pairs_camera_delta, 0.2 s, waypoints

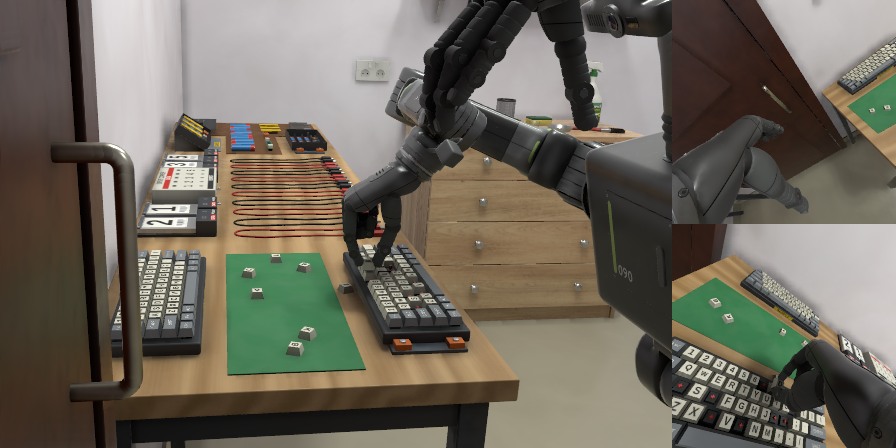R 45 47 995, -4 96 29, -100 -4 -3, 3, tips 15 34 125, 16 59 125, 7 44 67, -10 41 60, -21 40 54. L 130 -81 522, -4 96 29, 99 -1 17, 96, tips 15 12 123, 21 -106 124, 4 -106 125, -13 -107 122, -28 -104 102. Base. Camera 387, 4 -96 -29

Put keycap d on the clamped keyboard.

R: position x=+32 y=+15 z=-42 rotation rx=+0.0 ry=-3.7 rz=-1.6 grip=-3 thumb thumb_x=+1 thumb_y=+6 thumb_z=-2 index index_x=+1 index_y=-5 index_z=-1 middle middle_x=+0 middle_y=+0 middle_z=+0 ring ring_x=+0 ring_y=+0 ring_z=+0 little little_x=+0 little_y=+0 little_z=+0 | L: position x=+0 y=+0 z=+0 | base forward=+0 left=+0 turn_left=+0.0
